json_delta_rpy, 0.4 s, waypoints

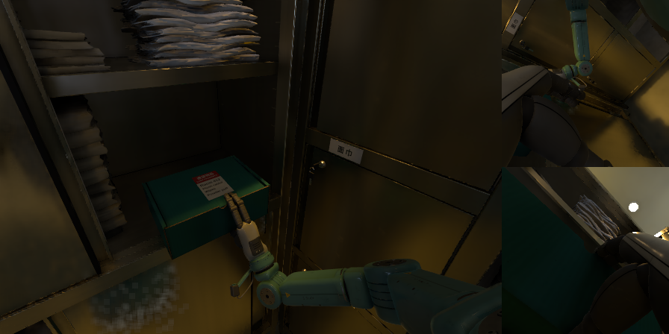R 570 -290 197, 99 0 12, -12 4 99, 96, tips 15 -11 122, 21 113 119, 4 104 126. L 319 119 304, 17 1 -99, -2 100 1, 96, tips 16 12 123, 21 -106 124, 4 -107 125. Base. Head -34 29. Camera 116 -52 621, 72 -50 -48, -57 -82 0

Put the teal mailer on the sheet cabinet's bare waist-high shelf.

{"right": {"position": {"x": 8.5, "y": 0.1, "z": -15.1}, "rotation": {"roll": -0.1, "pitch": 1.2, "yaw": -0.2}, "grip": 0.93, "thumb": {"thumb_x": -0.4, "thumb_y": 17.7, "thumb_z": 3.0}, "index": {"index_x": -0.1, "index_y": -5.9, "index_z": 2.2}, "middle": {"middle_x": 0.3, "middle_y": -10.0, "middle_z": 1.7}}, "left": {"position": {"x": -0.3, "y": 0.1, "z": 0.1}, "thumb": {"thumb_x": 0.5, "thumb_y": 0.1, "thumb_z": 0.0}, "index": {"index_x": -0.1, "index_y": -0.1, "index_z": 0.0}, "middle": {"middle_x": 0.0, "middle_y": 0.8, "middle_z": -0.4}}, "base": {"forward": -0.1, "left": 0.3, "turn_left": 0.0}}
